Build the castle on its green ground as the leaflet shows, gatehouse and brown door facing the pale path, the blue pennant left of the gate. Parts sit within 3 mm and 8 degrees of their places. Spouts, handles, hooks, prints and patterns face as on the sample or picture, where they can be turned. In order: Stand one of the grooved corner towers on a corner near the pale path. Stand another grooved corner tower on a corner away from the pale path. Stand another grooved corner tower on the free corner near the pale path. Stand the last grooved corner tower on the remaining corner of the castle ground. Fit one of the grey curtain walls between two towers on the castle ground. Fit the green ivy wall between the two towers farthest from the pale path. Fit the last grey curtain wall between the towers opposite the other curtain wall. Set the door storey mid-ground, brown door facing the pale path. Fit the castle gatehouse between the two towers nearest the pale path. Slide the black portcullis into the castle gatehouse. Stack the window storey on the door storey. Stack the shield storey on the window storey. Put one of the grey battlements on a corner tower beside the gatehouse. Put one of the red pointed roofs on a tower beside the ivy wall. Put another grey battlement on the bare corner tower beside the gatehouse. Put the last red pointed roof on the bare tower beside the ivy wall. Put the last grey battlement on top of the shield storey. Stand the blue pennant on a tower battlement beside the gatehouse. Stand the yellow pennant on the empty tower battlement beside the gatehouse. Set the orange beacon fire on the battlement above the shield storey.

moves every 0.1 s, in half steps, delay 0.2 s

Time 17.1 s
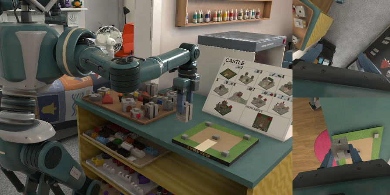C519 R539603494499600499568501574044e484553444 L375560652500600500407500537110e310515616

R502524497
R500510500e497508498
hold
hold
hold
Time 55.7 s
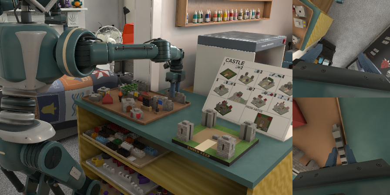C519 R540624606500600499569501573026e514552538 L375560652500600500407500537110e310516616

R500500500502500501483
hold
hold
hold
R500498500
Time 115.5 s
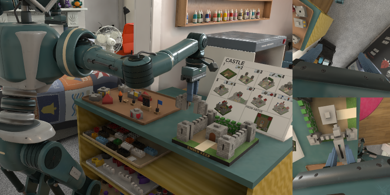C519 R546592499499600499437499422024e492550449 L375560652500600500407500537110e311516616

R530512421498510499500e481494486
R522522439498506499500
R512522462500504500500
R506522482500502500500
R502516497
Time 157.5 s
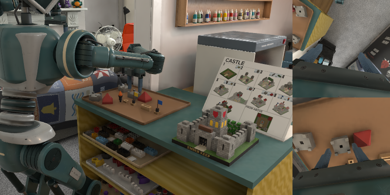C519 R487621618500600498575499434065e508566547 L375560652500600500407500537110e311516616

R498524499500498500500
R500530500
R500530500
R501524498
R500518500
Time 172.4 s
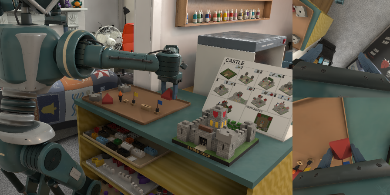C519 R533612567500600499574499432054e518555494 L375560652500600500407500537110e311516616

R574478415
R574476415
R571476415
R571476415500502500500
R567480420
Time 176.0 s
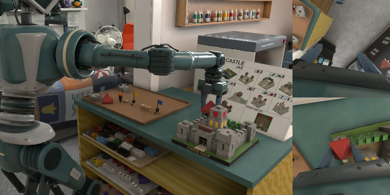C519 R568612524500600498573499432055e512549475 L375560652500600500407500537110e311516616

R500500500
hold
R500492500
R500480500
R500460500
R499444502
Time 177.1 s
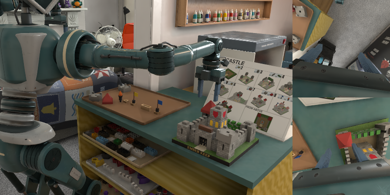C519 R562597528499600498574499433063e512548474 L375559652500600500407500537110e311516616

R410508556502488501500
R409512558502488501500
R406514558500490503500
R405514557499490502500
R407514557500488500500
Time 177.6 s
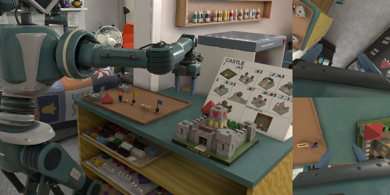C519 R538599543500600498581499441063e512547474 L375559652500600500407500537110e311516616

R407512557502488501500
R406512558502490501500
R409514558500490503500
R410514556499488502500
R407512557500488500500e521526574
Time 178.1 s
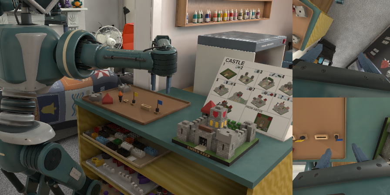C519 R513602558500600498586499449063e516552484 L375559652500600500407500537110e311516616

R407512557502490501500e514526579
R410512556502490501500e511524584
R408514557500488500500
R409512558500488500500
R408512557499490502500
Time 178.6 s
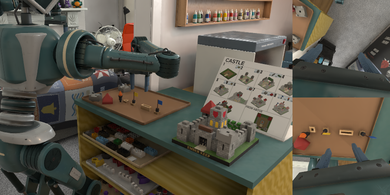C519 R489606574500600499591499458063e520559507 L375559652500600500407500537110e311516616

R409512558502490501500
R407512557502490501500
R407512557500490500500
R407512557500488500500
R410514556502488501500e451512595
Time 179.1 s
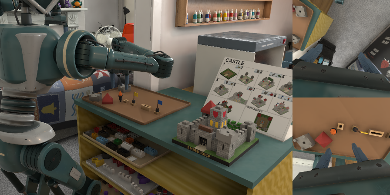C519 R465609589500600498595499467063e514567535 L375559652500600500407500537110e311516616

R410514556502490501500e445508591
R417514554500490500500
R421518549500490500500
R439526537502492501500
R457532526
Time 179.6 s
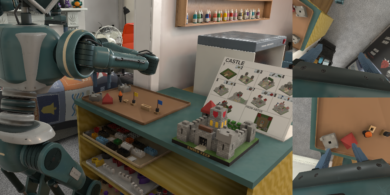C519 R442613604501600498597499477063e499570559 L375560652500600500407500537110e311516616

R477530515
R490522507
hold
hold
hold
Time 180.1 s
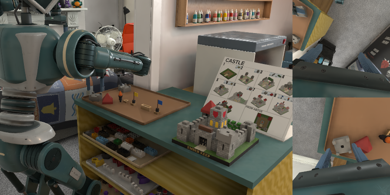C519 R435619607500600499598499479063e494573563 L375560652500600500407500537110e311516616

R504508501500498500500
R508516503
R506526502
R502534501
R500536500
R498530499
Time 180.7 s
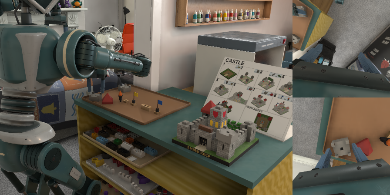C519 R436623608500600499598499479063e494575562 L375560652500600500407500537110e311516616

R500522500
R500514500
R500508500
hold
hold
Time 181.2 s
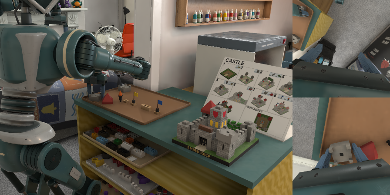C519 R436630608500600499598499480063e494577561 L375560652500600500407500537110e311516616

R500500500500500500484
hold
hold
hold
R500498500
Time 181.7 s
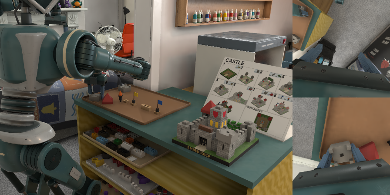C519 R436630608500600499598499480054e494577561 L375560652500600500407500537110e311516616

R500490500500500500492
R500476500
R505456496
R514440491500502500500
R535434476500504500500
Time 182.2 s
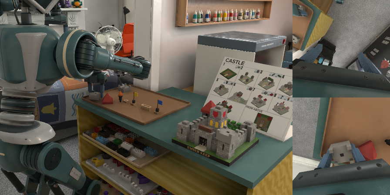C519 R437625607500600499598499480054e495575561 L375560652500600500407500537110e311516616

R555438458500506500500
R571452445500510500500
R580466437498510499500
R583478432498510499500
R585486430498510499500
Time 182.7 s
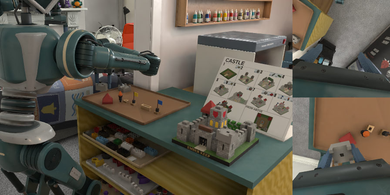C519 R454610594500600499596499472054e507568548 L375560652500600500407500537110e311516616

R586490429500512500500
R581492428499512502500
R583492426497512500500
R581490425498510499500
R579490424500510500500
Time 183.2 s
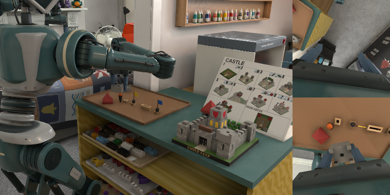C519 R474608577500600499593500463054e519563518 L375560652500600500407500537110e311516616

R578492423500512500500
R579492421498512499500
R576492422498512499500
R574490421500512500500
R576490419500512500500e454458393
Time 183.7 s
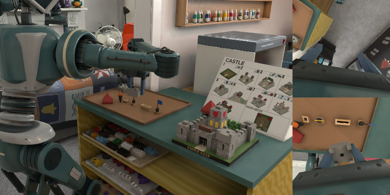C519 R494605556500600499589500454054e516552485 L375560652500600500407500537110e311516616

R574490418498510499500
R572492417498510499500
R571492415498512499500
R569492414500512500500
R568490413500512500500e446482444
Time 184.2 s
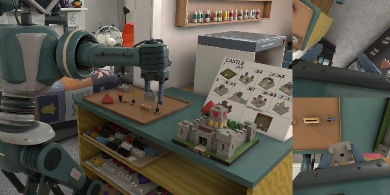C519 R514603534499600499583500445054e503542461 L375559652500600500407500537110e311516616

R567490410500512500500e449490451
R566490412498510499500
R564492411498510499500
R559496414498510499500
R552502421500510500500
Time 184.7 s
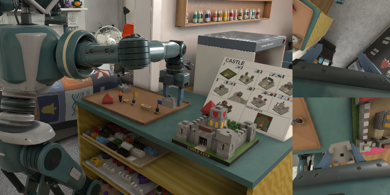C519 R531600510499600499577500437054e490537449 L375560652500600500407500537110e311516616

R543512437498508499500e485506487
R530522455498506499500e493508493
R518524476
R507520490
hold
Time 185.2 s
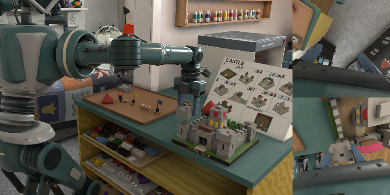C519 R541604495499600499573500432054e486538446 L375559652500600500407500537110e311516616

hold
R499500502
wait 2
R498504499
R497506498
R497508498
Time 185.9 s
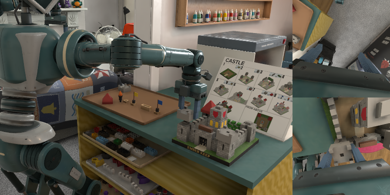C519 R541605495499600499573500432054e486538446 L375560652500600500407500537110e311516616

R497508500
R498510499
R498510499
R500510500
R500510500
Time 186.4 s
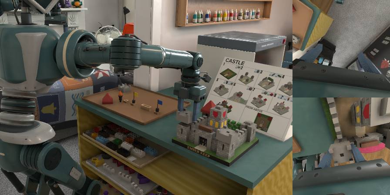C519 R540608495499600499573500432054e486538446 L375560652500600500407500537110e311516616

R500510500
R500510500503500500500
R500510500
R500508500500500500500
R500504500
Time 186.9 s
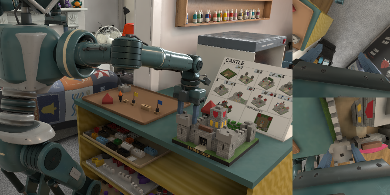C519 R540611495499600500573500432054e486538446 L375560652500600500407500537110e311516616

hold
hold
R500504500500500500510
R500504500500500500509
hold
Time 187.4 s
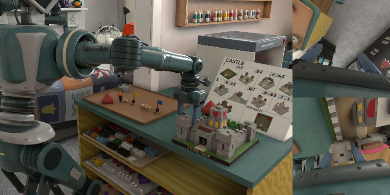C519 R540611495499600499573500432055e487538446 L375560652500600500407500537110e311516616

hold
R500492500
R500484500
R499468502
R494448505e490500493
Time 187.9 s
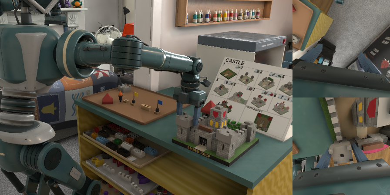C519 R540610495499600499573500432063e486538446 L375560652500600500407500537110e311516616

R480440520500502500500e492494497
R462446542499508502500e502492504
R446464562496514505500e513492512
R433482575496516505500e525496520
R426498582495516506500e532500523
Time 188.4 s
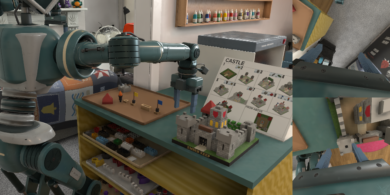C519 R534598501498600498571500429063e486536447 L375559652500600500407500537110e311516616

R426506582495518506500e543504533
R425512584495518506500e550510541
R426516582496518505500e554516551
R426516585498518506500e558524556
R425516587498518506500
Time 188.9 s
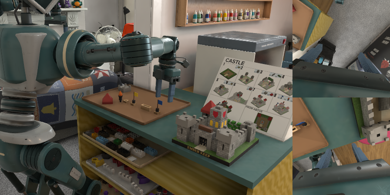C519 R515598523494600494559499419063e498538456 L375560652500600500407500537110e311516616

R426516582497518508500
R426516582497518508500
R428516583498518506500
R426516585498518506500
R425514584498518506500
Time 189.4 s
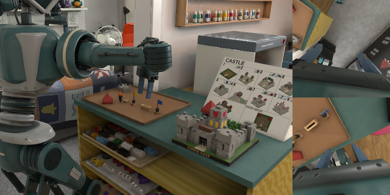C519 R496603545487599493545499411063e513548478 L375559652500600500407500537110e311516616

R425514584498518506500
R426514585498518506500
R426516585499518509500e504544611
R426516585499518509500
R428514583498518506500
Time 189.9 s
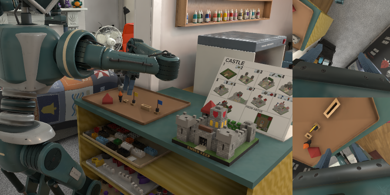C519 R476607568481598493530499405063e519563508 L375559652500600500407500537110e311516616

R428516583498518506500
R432518577501516506500
R443524565501512506500
R458532548500510503500
R473532530500506503500
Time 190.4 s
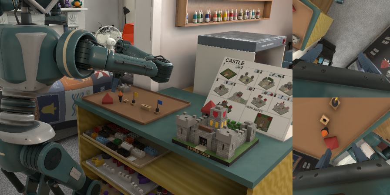C519 R457611590475597495515499401063e513572534 L375560652500600500407500537110e311516616

R488526513
R498516503
hold
hold
R502500501
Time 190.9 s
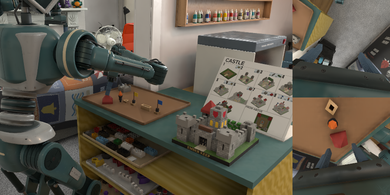C519 R452618595473596496512499401063e511575537 L375559652500600500407500537110e311516616

hold
R499504502
R498510503
R498522503
R499536502
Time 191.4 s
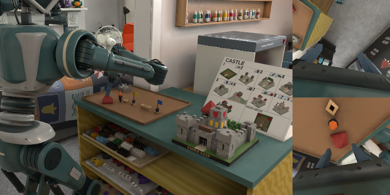C519 R452619596473596496512499401063e510575538 L375560652500600500407500537110e311516616

R500542500
R500538500
R500528500
R500520500
R500512500
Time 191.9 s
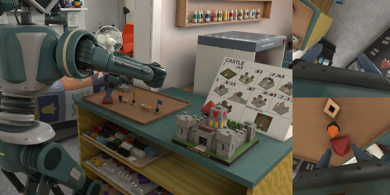C519 R452628596473596496512499401063e509579537 L375560652500600500407500537110e311516616

hold
hold
R500500500500500500484
hold
hold
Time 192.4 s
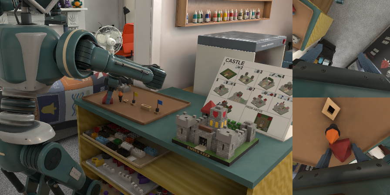C519 R452630596473596496512499401062e509580536 L375560652500600500407500537110e311516616

hold
R500498500
R500490500
R500476500500500500504
R501456498
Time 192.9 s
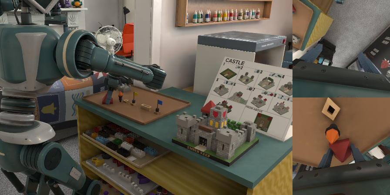C519 R452628596473596496512499401054e509579537 L375560652500600500407500537110e311516616

R505436496
R519426487500494500500
R539426474500484500500
R560438457500474500500
R576452446500466500500
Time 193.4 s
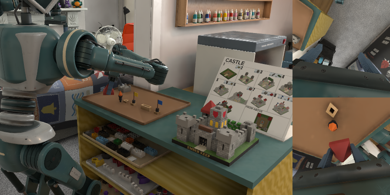C519 R458611592474596494519500402054e512573535 L375560652500600500407500537110e311516616

R582468441500462500500
R583478439500462500500
R585484440498462499500
R585488440498462499500
R585488440500462500500
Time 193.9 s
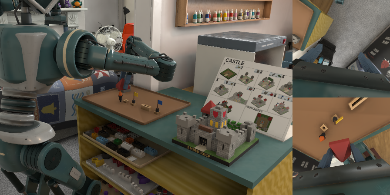C519 R478604578476596487548500412054e518565517 L375559652500600500407500537110e311516616

R585488440501462498500
R586488441501460498500
R586490441498460499500
R585490440498462499500
R584488442500462500500
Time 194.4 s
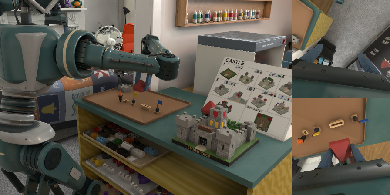C519 R500601562482596479575500434054e519558499 L375560652500600500407500537110e311516616

R585488443500460500500
R586488441501460498500
R586488441501460498500
R586488441500462500500
R586488441498462499500
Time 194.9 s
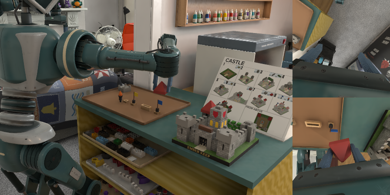C519 R523598546490596475593500464054e517552486 L375560652500600500407500537110e311516616

R585488443498460499500
R585488443500460497500
R585488443501462498500e491492474
R588488443500460500500
R587488444500460500500
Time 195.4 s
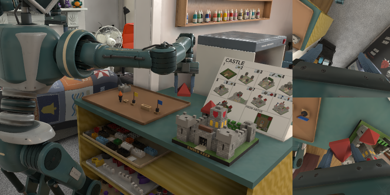C519 R546595530499596473600500498054e514548478 L375560652500600500407500537110e311516616

R587488444498460499500
R585488443498462499500
R587488444498462499500
R586488446500460497500
R586492446500460497500
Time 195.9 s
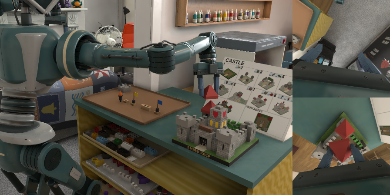C519 R569592515508596474594501533054e512547476 L375559652500600500407500537110e311516616

R586494446498460499500
R586502446498460499500
R585514448498462499500
R574532455500468497500
R559548466501474498500
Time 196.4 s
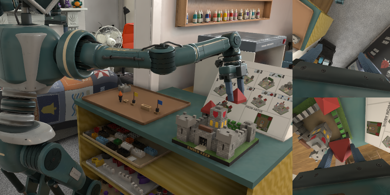C519 R591592500517596478577501564054e515549480 L375559652500600500407500537110e311516616

R537556480
R516554494498494499500
R503542502
R500526503
R499512502
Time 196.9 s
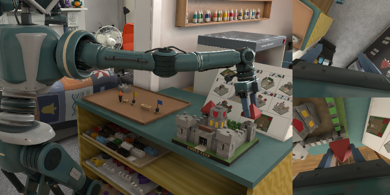C519 R599604494520596479569501573054e516552485 L375560652500600500407500537110e311516616

hold
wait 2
R500500500
R499504502
R499508502502502501500
R500510500
